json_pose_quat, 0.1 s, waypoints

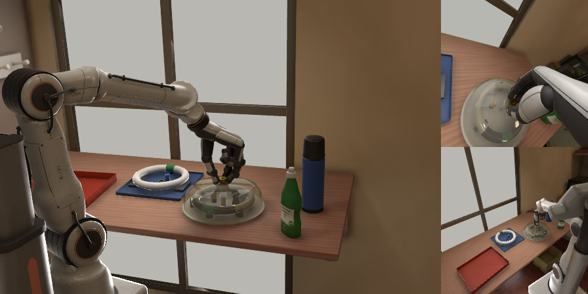R 515 -164 870, -2 0 -100, 83 -56 -1, 15, tips 22 49 176, 34 85 177, 9 85 177, -14 61 79, -31 60 72. Base. Camera -749 -806 1433, 85 43 -31, 44 -90 -3
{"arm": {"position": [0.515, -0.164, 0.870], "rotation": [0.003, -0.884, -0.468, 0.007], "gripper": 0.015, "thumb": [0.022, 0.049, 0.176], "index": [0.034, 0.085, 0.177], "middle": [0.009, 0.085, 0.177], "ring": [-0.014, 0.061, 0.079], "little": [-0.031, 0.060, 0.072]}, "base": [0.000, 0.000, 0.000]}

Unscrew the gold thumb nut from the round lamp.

{"arm": {"position": [0.514, -0.165, 0.868], "rotation": [0.003, -0.786, -0.619, 0.002], "gripper": 0.000, "thumb": [0.022, 0.063, 0.171], "index": [0.033, 0.076, 0.175], "middle": [0.009, 0.078, 0.175], "ring": [-0.014, 0.062, 0.079], "little": [-0.031, 0.060, 0.073]}, "base": [0.000, -0.001, 0.000]}
